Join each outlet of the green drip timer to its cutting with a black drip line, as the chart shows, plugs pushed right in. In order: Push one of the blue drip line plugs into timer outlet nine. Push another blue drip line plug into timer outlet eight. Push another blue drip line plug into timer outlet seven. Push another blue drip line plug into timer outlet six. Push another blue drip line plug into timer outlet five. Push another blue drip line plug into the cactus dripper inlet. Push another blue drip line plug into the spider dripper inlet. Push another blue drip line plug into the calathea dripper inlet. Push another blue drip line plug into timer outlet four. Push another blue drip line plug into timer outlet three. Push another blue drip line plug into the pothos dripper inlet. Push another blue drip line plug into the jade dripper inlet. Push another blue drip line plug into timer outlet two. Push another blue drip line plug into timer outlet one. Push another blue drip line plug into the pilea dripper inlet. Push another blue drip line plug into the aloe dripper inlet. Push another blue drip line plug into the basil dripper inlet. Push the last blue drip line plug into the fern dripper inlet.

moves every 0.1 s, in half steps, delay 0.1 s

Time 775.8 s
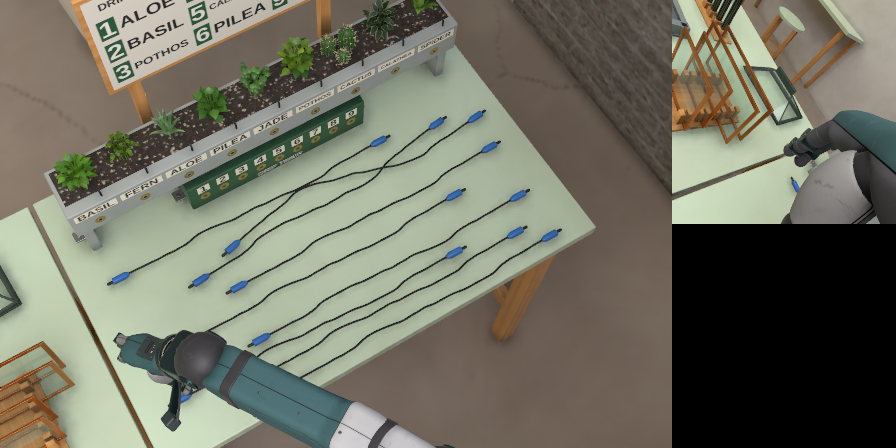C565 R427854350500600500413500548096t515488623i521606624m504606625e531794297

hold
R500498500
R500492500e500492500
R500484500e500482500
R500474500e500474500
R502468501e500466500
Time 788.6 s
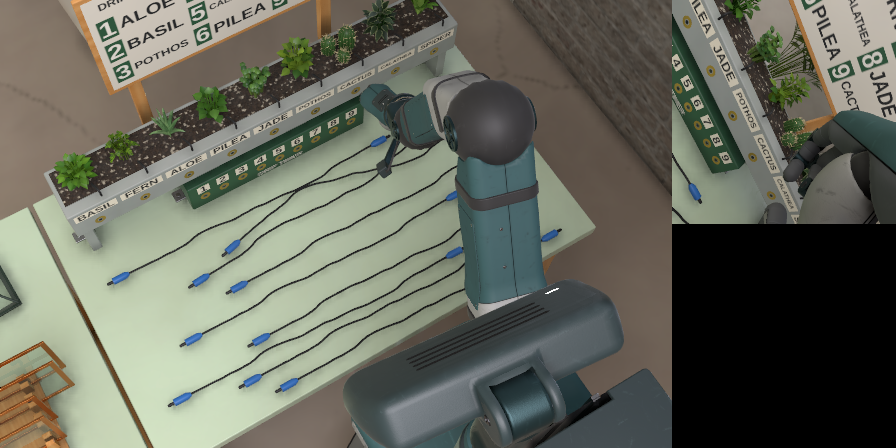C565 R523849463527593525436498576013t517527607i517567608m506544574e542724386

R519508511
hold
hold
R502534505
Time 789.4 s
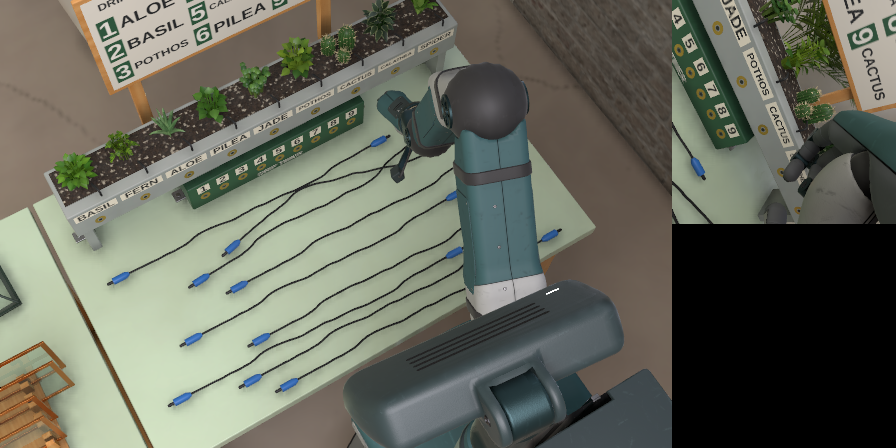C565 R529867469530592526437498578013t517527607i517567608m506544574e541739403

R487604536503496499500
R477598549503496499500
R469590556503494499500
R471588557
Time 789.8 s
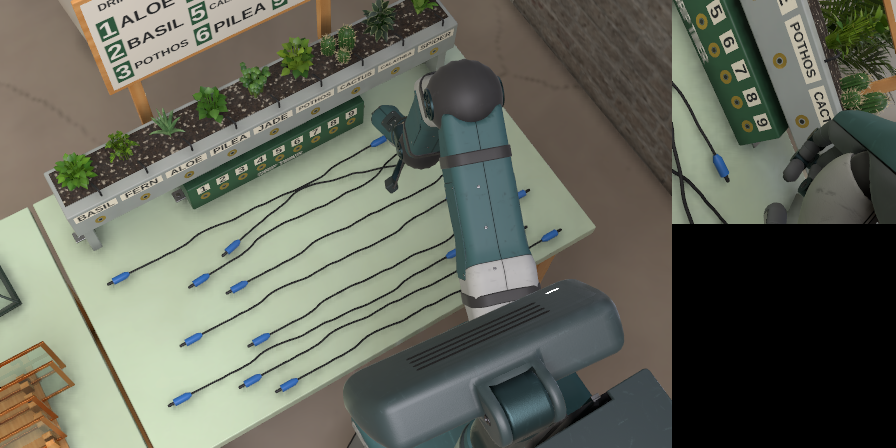C565 R526889478530591527435498576013t517527607i517567608m506544574e538759415

R477588549
R486578535502498501500
R493560519
R497534507
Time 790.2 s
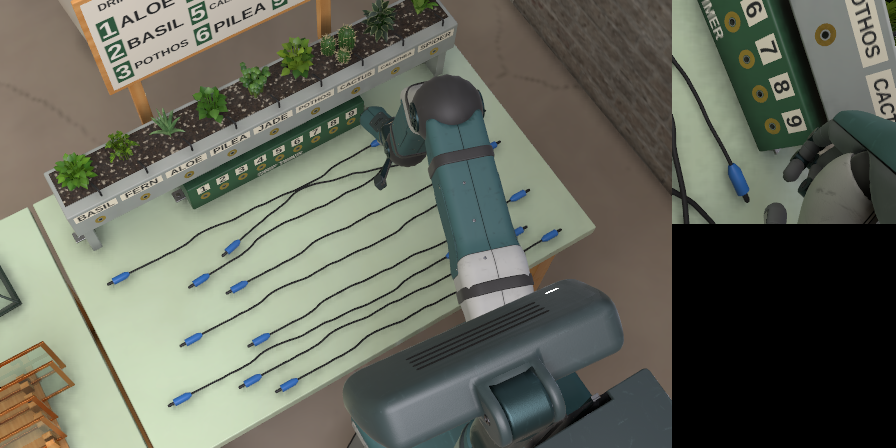C565 R523906487530591529434498575013t517527607i517567608m506544574e536777421

hold
hold
R500498500500500500500
R499504502
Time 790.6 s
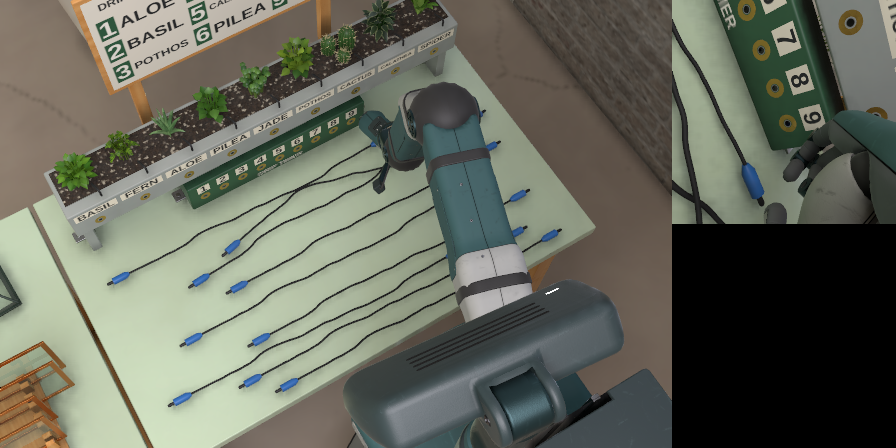C565 R523909488530591529434498575013t517527607i517567608m506544574e536779421

R490526513500498500500
R479550521
R481556517500498500500
R489544508
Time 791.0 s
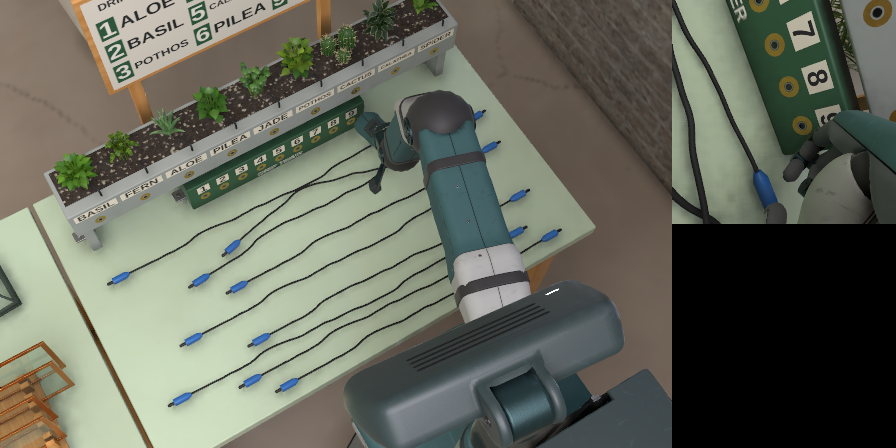C565 R520916491530591529433498574013t517527607i517567608m506544574e535785421

R496524503
hold
hold
Rt500505500i500495500
Rt501505500
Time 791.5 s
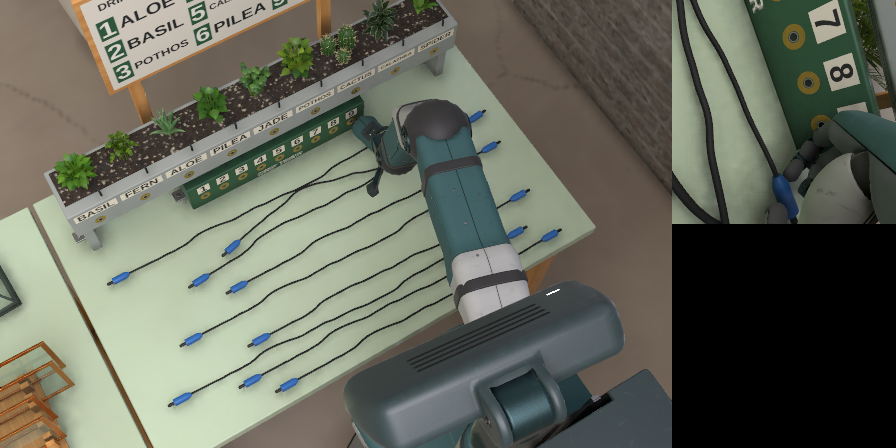C565 R519920492530591529433498574013t517527606i517566607m506544574e534791422

hold
Ri501495500
hold
Rt500502500i500496500
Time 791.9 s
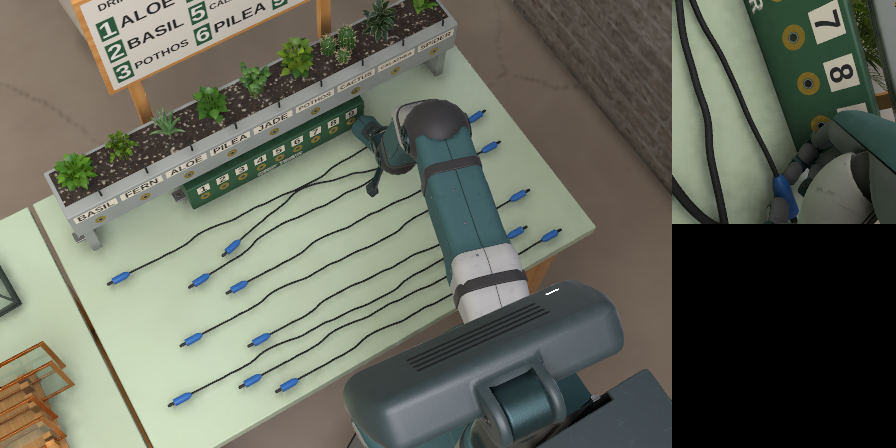C565 R519920492530591530433498574006t517532606i518562607m506544574e534791422

Rt500503500i500496500
Rt500501499i500498499
Rt501507496i501492496m500500497
Rt502514492i503486491
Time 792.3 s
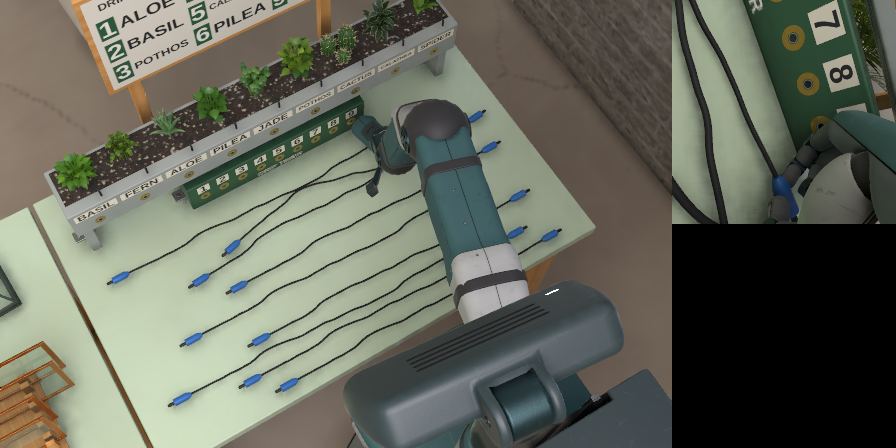C565 R519920492530591530433498574003t517533606i518559607m506544574e534791422

R502498496t502516491i503485491m500500497
R504480491499498497500t502517491i503484491m500500497
R509456486499492493500t502515492i502485492m500500497
R510440483495482482500t501511495i501489495m500500497
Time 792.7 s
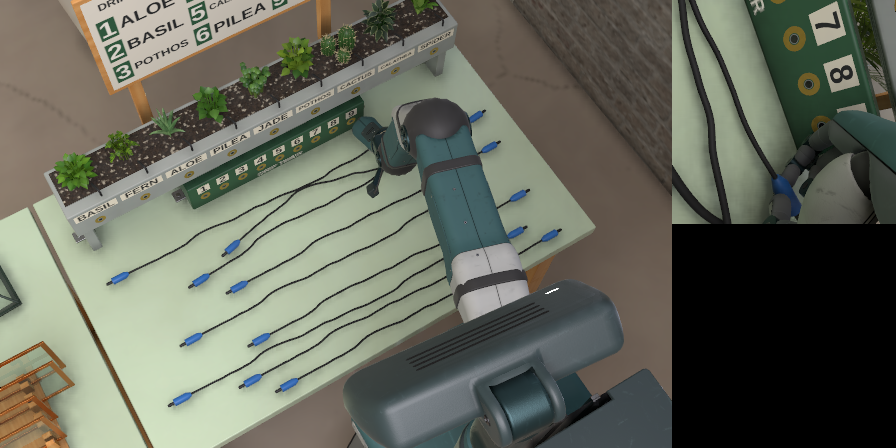C565 R520918490530591529432499573001t517535605i519557607m506544570e535786422

R508438477493472472500t501507497i500492496m500500497
R506444478492462465500t502509496i501491495m500500497
R506452478489456462500t502511494i502489493m500500497
R508460479489454462500t503513493i503487492m500500497
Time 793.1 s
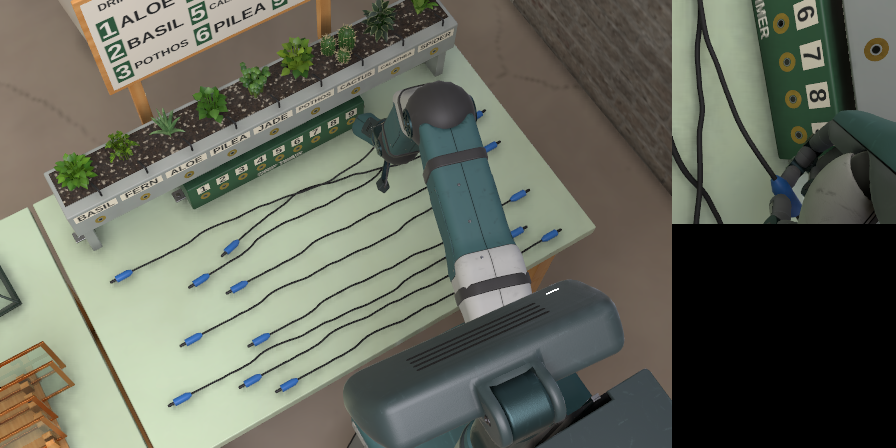C565 R522905486541585534419517556001t517534606i519557607m507544566e534772419

R509468476488452464500t502515492i503486491
R512476470488452465500t503516491i504484490m500501498
R514482467487450467500
R515490463489450468500m500501499
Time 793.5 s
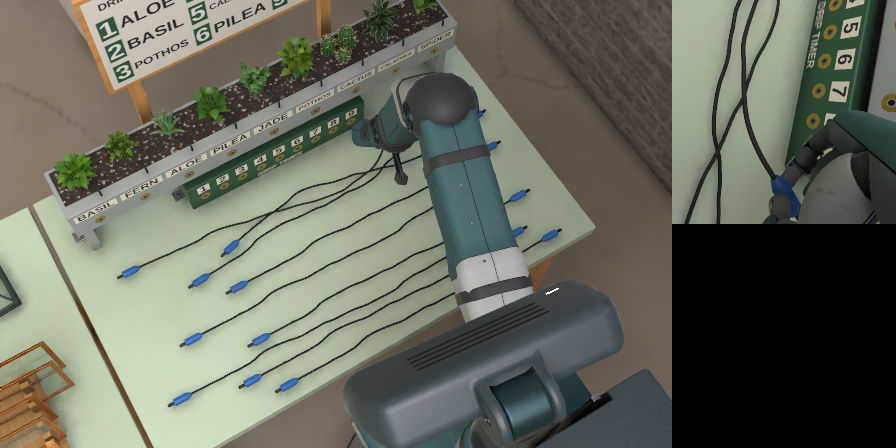C565 R524899481549576543413543524001t518535606i518557607m507544563e534765416

R515498459488450470500
R512506461487450472500t502515492i503486491
R506514469488450474500t502513493i503487492
R494528488488454479500t501511494i502489493
